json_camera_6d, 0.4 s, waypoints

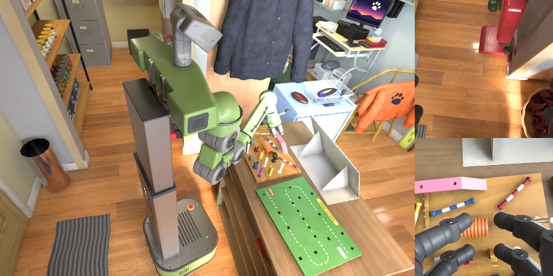R 376 -33 1329, 36 60 71, 20 70 -69, 20, tips 18 -18 147, 18 18 147, -18 18 146, -18 -18 146. L -336 -455 1541, -21 28 94, 95 -18 27, 126, tips 18 74 147, 18 -74 147, -18 -74 147, -18 74 147. Base. Camera 1093, 6 -71 -70
{"right": {"position": [0.376, -0.033, 1.329], "rotation": [0.913, -0.388, -0.128, 0.200, 0.697, -0.689], "gripper": 0.020, "thumb": [0.018, -0.018, 0.147], "index": [0.018, 0.018, 0.147], "middle": [-0.018, 0.018, 0.146], "ring": [-0.018, -0.018, 0.146]}, "left": {"position": [-0.336, -0.455, 1.541], "rotation": [-0.243, -0.944, 0.225, 0.947, -0.180, 0.267], "gripper": 0.126, "thumb": [0.018, 0.074, 0.147], "index": [0.018, -0.074, 0.147], "middle": [-0.018, -0.074, 0.147], "ring": [-0.018, 0.074, 0.147]}, "base": [0.000, 0.000, 0.000]}

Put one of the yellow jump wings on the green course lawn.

{"right": {"position": [0.332, 0.054, 1.381], "rotation": [0.899, -0.429, -0.087, 0.263, 0.689, -0.676], "gripper": 0.021, "thumb": [0.018, -0.018, 0.147], "index": [0.018, 0.018, 0.147], "middle": [-0.018, 0.018, 0.146], "ring": [-0.018, -0.018, 0.146]}, "left": {"position": [-0.336, -0.455, 1.540], "rotation": [-0.243, -0.944, 0.226, 0.947, -0.180, 0.267], "gripper": 0.126, "thumb": [0.018, 0.074, 0.147], "index": [0.018, -0.074, 0.147], "middle": [-0.018, -0.074, 0.147], "ring": [-0.018, 0.074, 0.147]}, "base": [0.000, 0.000, 0.000]}
